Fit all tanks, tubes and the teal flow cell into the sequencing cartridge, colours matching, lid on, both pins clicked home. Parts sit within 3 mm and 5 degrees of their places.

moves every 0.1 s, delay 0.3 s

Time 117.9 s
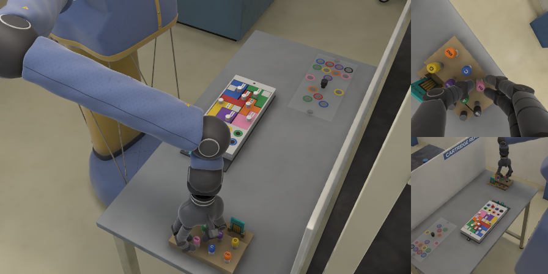C548 R493749387493600497406493467020t500478677i515520678m485520678e403622421

hold
Rt500506500i500495500m500496500
Rt500501500i500495500m500501500
Ri500495500
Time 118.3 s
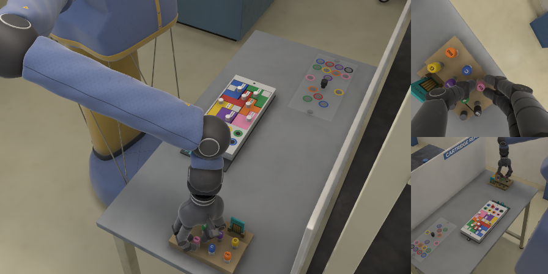C548 R493749387493600497406493467011t500483677i515516678m485517678e403622421

Ri500495500
Ri500495500
Rt500502499i500499500
Rt500506498i500498498m500497499
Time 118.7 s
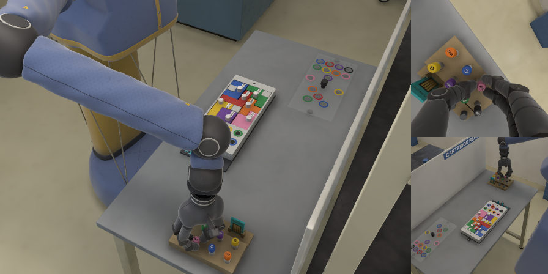C548 R493749387493600497406493467009t500483677i515512678m485518678e403622421

Rt500507497i500497498m500496499
Rt500507497i500496497m500495498
R500496501t500507497i500495498m500493498
R500487501
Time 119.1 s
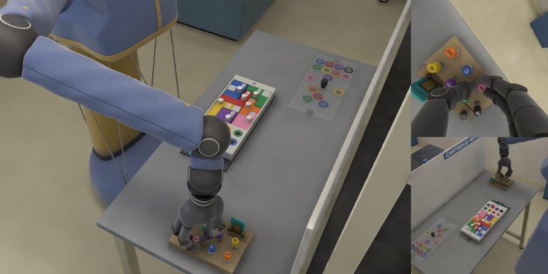C548 R493749387493600497406493467007t500485677i515510678m485518678e403622421

R500476502
R500468502i500498500m500493498
R499465503
R500468508
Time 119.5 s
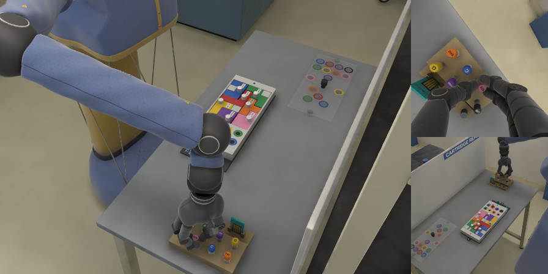C548 R493745387494600497406493467004t500486676i515508677m485518678e402619422

R501473516
R503480531m500492497
R503486545t500507497e497491503
R504492557i500498499e499493502
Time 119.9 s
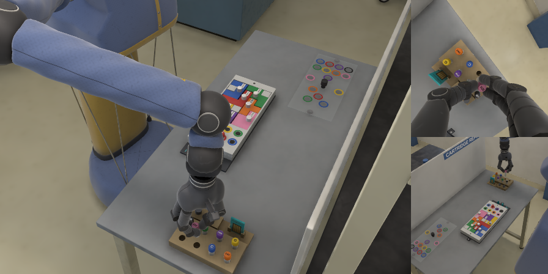C548 R493733389494600497406493467004t500486676i515508677m485518678e400615423

R505495563t500509497i500497499m500491497e501497501
R505498566t500510496i500496498m500490496e504498501
R504499568e507499501
R505499568t500510496m500489496e510499501
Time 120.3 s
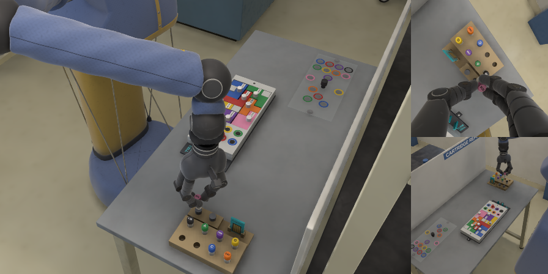C548 R495728412494600496406493467004t500486676i515508677m485518678e397610425

R505500569e515498502
R505499569e519497503
R505499570e523497504
R505499569e527497505
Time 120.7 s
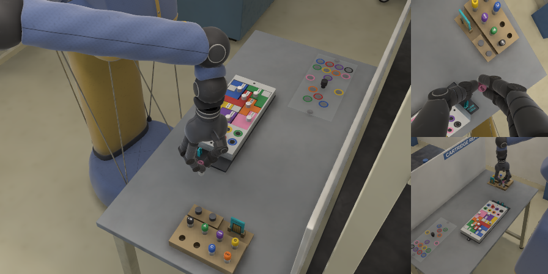C548 R496728437494600496406493467003t500487676i515507676m485518678e400608425

R505500569e530497506
R505501567e533498507
R505502564e535499508
R504505557e534501508
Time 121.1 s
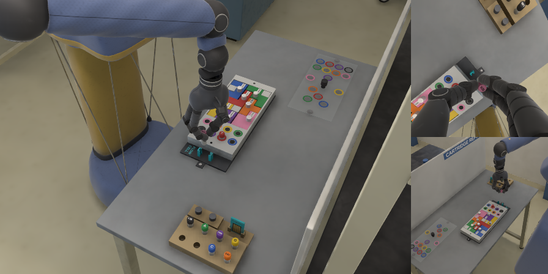C548 R498728465494600496406493467003t500487676i515507676m485518678e410605428

R504509550e532504507
R503515536
R502518523i500498500m500488496
R500518511t500508497i500499500m500490496
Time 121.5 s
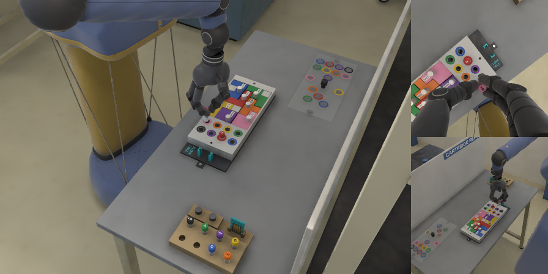C548 R500731493494600496406493467003t500487676i515507676m485518678e429603433

R500514504t500506498i500501501m500491497
R500507502
hold
Rt500507497
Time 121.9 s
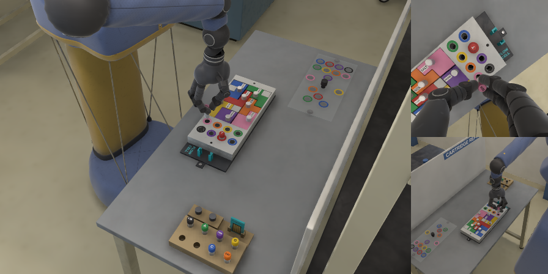C548 R501738499493600497406493467003t500487676i515507677m485518678e436608433

hold
R500499501
hold
hold
hold
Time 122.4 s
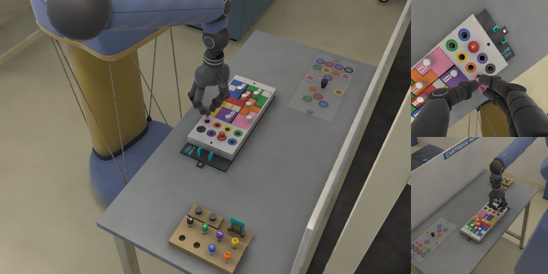C548 R501739499494600497406493467004t500487676i515508677m485518678e436609433

R501501502499500502500
R502503501499500503500
R502505501499500503500
R501506501
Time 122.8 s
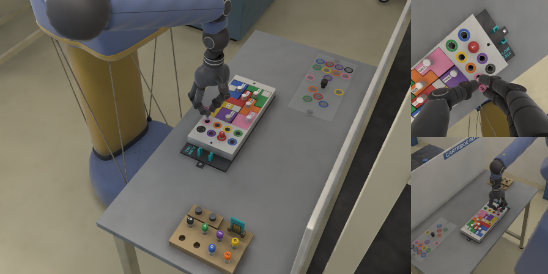C548 R501739499493600497406492467004t500487676i515508677m485518678e437609434

R501506501500500501500
R500505501
R500503502
hold
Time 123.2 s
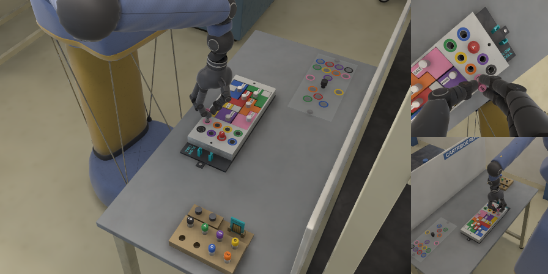C548 R502742499490599496406489467004t500487676i515508677m485518678e441611434

hold
hold
R499506501
R499513501
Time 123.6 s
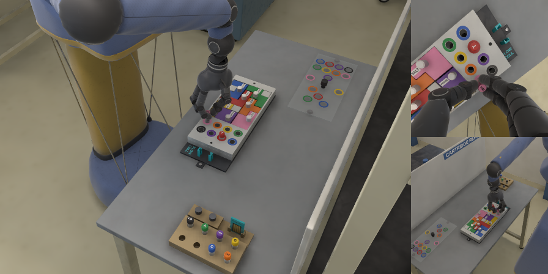C548 R502743499489599496406489467004t500487676i515508677m485518678e441611434

R500514501e505509499
R500510501
R500505502
hold
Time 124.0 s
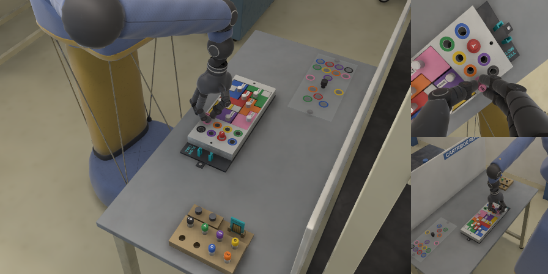C548 R501747499489599496406489467004t500487676i515508677m485518678e442614434

Rm500489496
Rt500508497i500499500m500488496
Rt500506498m500491497
Rt500502499m500497499
Rt500499500i500501500m500501500
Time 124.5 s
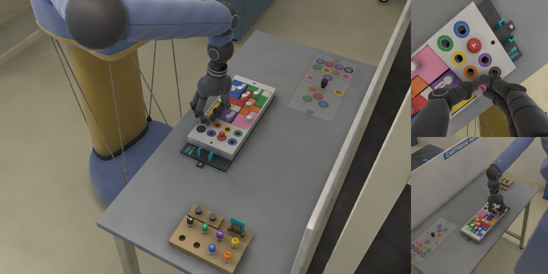C548 R501749499489599496406489467003t500487676i515508677m485518678e443615434

Rt500498500i500503500m500502500
Rt500496500i500504500m500503500
Rt500495500i500506500m500504500
Rt500489501i500516501m500508500
Rt500487501m500508500
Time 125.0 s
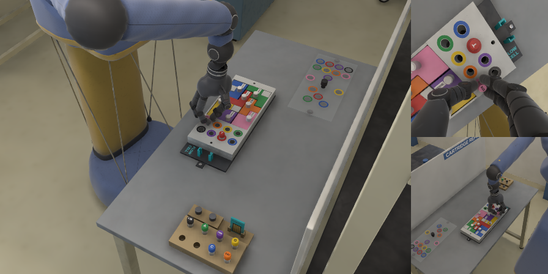C548 R501749499489599496406489467007t500486676i515509677m485521678e443615434

Rt500487502i500510501m500503500
Rt500489501i500503500m500498500
Rt500492502m500495500
Rt500493502
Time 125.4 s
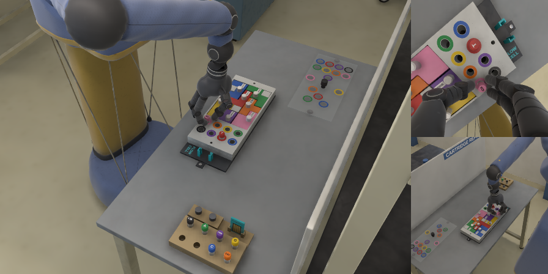C548 R501749499489599496406489467024t500478675i515522678m485528678e443615434

hold
R500499502t500495502
R500497502
R500488501t500497502
R500477501t500499501
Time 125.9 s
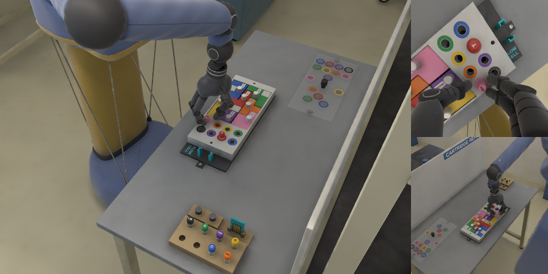C548 R501749499490599496406489467027t500473676i515523678m485524678e443615434

R500471499t500504500
R500471493t500505499
R500476476t500505499e475487496
R501482459e467492492
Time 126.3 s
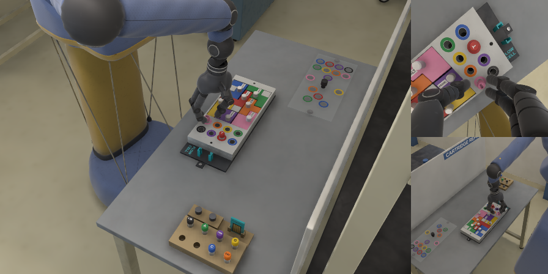C548 R502744499490599496406489467031t500470678i515523678m485523678e441612434

R500489446e462499488
R500494439500500499500e463504488
R500497437e466506489
R500498436e471507491
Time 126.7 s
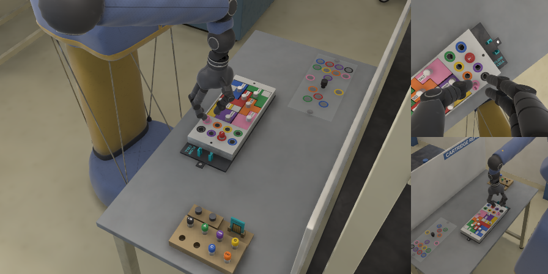C548 R502734485490599497406489467026t500475677i515523678m485523678e427606431

R501499435499500499500e475507493
R501499434e479506494
R501498433
R501498435499500499500
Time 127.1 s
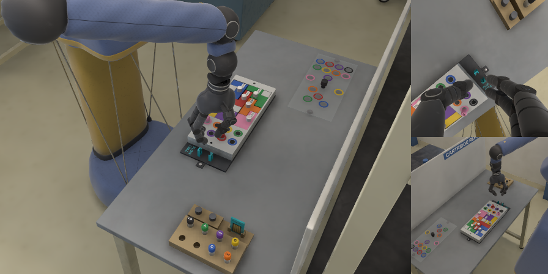C548 R502733458490600498406490467026t500475677i515523678m485523678e414608427

R500499434
R500499433498499499500e496506497
R501499434498499499500e501504499
R501499437e506506499
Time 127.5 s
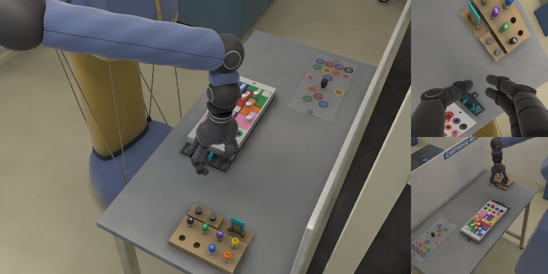C548 R502733432491600498406491467026t500475677i515523678m485523678e408610426

R501501440499500499500e509509498
R501503445e512510498
R501509456498500499500e514513498
R502514467e514514498
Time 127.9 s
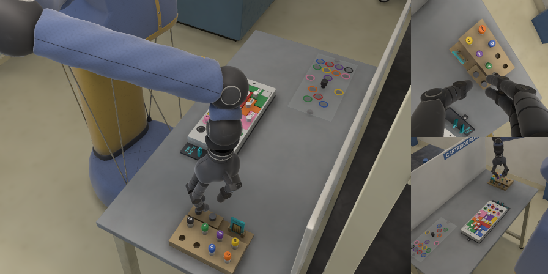C548 R503733400492600499406492467026t500475677i515523678m485523678e409613425

R501514482
R501512495
R501507502
hold
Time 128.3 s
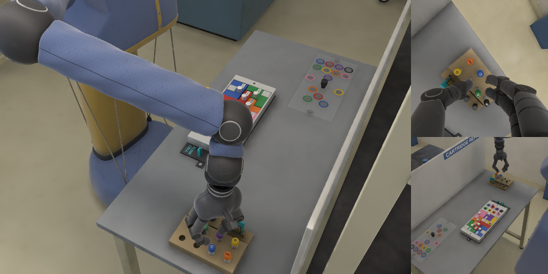C548 R503738382493600498406493467026t500475677i515523678m485523678e413617424

hold
hold
hold
hold
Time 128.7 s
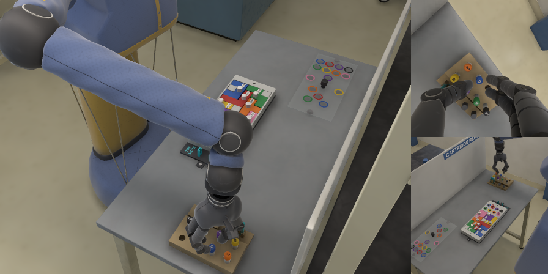C548 R503741381493600497406493467026t500475677i515523678m485523678e413618424

hold
R500508501t500502499i500499500m500499500
R500517502t500506498i500496499m500496499
R499519502501500500500t500502500i500499500m500499500
R500513501t500505499i500496499m500496499
R500506501t500500501i500499501m500499501
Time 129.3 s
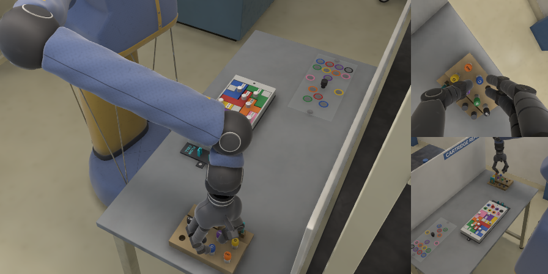C548 R503744381493600497406493467025t500476676i515523678m485523678e414620423

Rt500503499i500498499m500497499
Rt500499501i500501501m500501501
Ri500500501m500500501
Rt500502501i500497501m500497501
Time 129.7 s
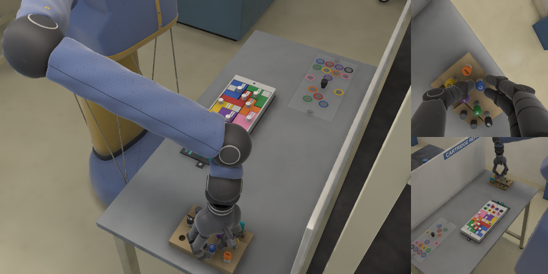C548 R503749381493600498406493467018t500480676i515520678m485520678e414622423

Rt500505500i500495500m500495500
Ri500494500m500494500
Rt500505500i500494500m500494500
Rt500499500i500494500m500499500
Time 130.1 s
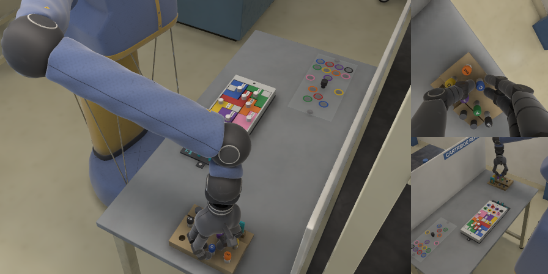C548 R503749381493600498406493467014t500481677i515518678m485518679e414622423

Rt500499500i500494500
Ri500494500m500500499
Rt500505498i500499499m500495498
Rt500510497i500497498m500492498
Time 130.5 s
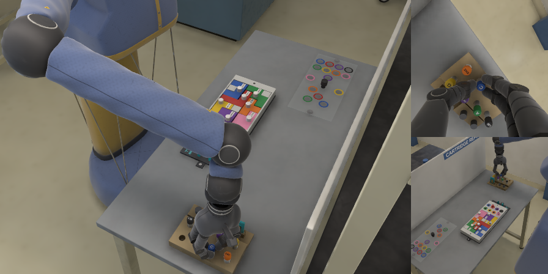C548 R503749381493600498406493467009t500483677i515512679m485516679e414622423

Rt500513495i500495497m500490497
R500496502t500509497i500496498m500492498
R500487502i500496498m500491497
R500476502m500490496
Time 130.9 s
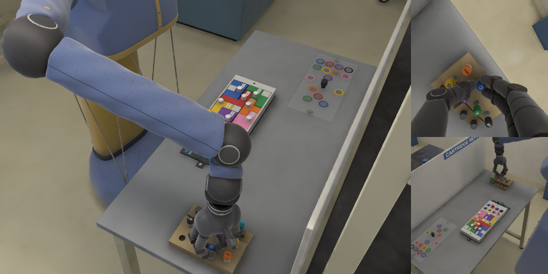C548 R503749381493600498406493467005t500485676i515510678m485516679e414622423

R500469502
R500466503
R501469507500499500500
R503472515500497500500
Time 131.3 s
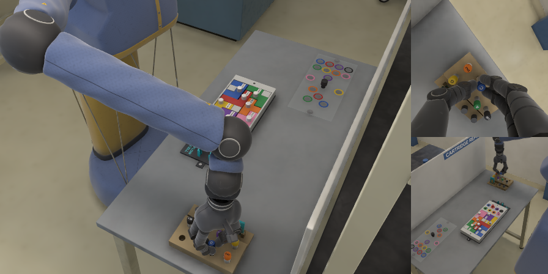C548 R503741381494600498406494467005t500485676i515509677m485515679e413618424

R505479530500494501500e500486505
R508485545500491500500e500488504
R510491556500489500500e500491503
R511494561500489500500t500508497e503493503
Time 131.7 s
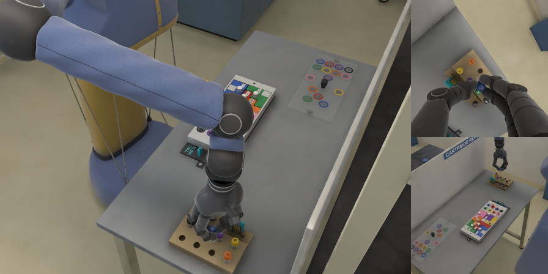C548 R504730388494600498408494462005t500485676i515509677m485515679e411612425

R511498564501488500500t500510496i500496498m500489496e507495503
R512499566501487500500t500511496i500495498e510496503
R512498566501487500500t500511495m500488495e514496504
R512499567501487500500e517496505
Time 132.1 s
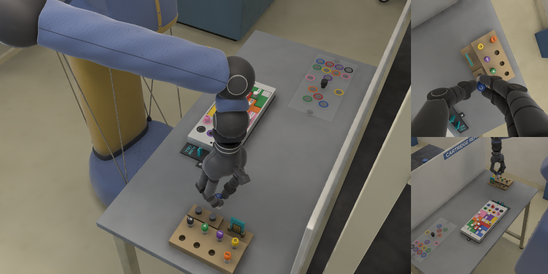C548 R508728409494600496414493449005t500485676i515509677m485515679e410608427

R512499567501487500500e522495507
R512499567501487500500
R512500565501488500500
R511502561501488501500
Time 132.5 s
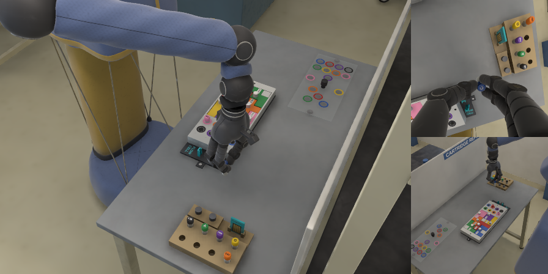C548 R514728441495600495427493432004t500486676i515508677m485515679e417603430

R510505555501489501500
R508509547501491500500e526501508
R506514534501494500500
R503518520501497500500t500509497i500497499
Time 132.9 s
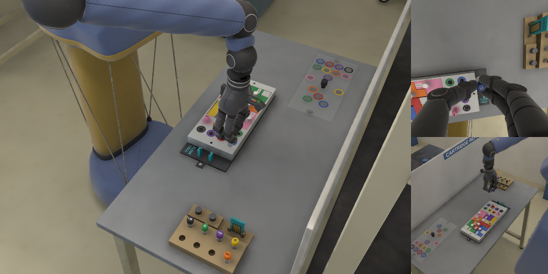C548 R518729466495600494441492420004t500486676i515508677m485515679e430602434

R501518509t500508497i500498499m500489496
R500514503t500507497i500499499m500490496
R500507502i500499500
hold
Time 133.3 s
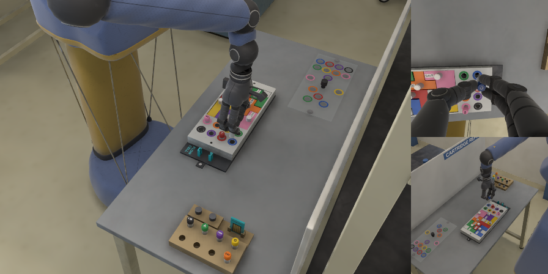C548 R520736476495600494445493417004t500485676i515508677m485515679e436603436

hold
hold
hold
R500499501
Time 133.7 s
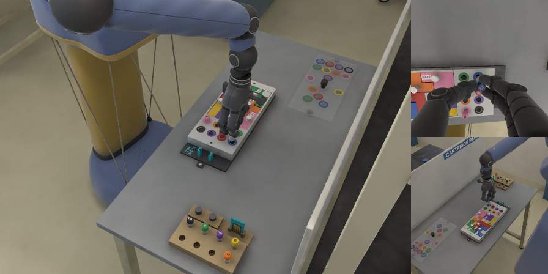C548 R520739476496600495445493417004t500485676i515509677m485516679e438606435

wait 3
R501501502499499501500
R502503503498499502500
R503505503498500502500
R502505502498500502500
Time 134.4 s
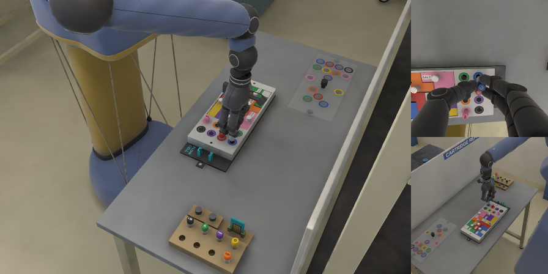C548 R520739476496600495445493416004t500485676i515509677m485516679e438606435

R500506502
R500505502
hold
R500500501
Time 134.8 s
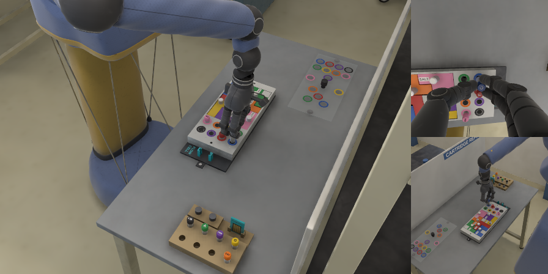C548 R521741477493599492446490416004t500485676i515509677m485515679e442606437

hold
hold
R500506502
R499513502
R499514501
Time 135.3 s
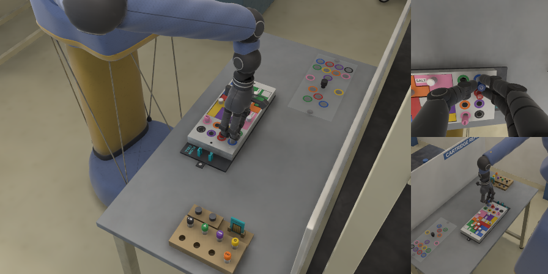C548 R521743477493599492446489416004t500485676i515509677m485515679e443607437

R500510501
R500505501
hold
Rm500489496
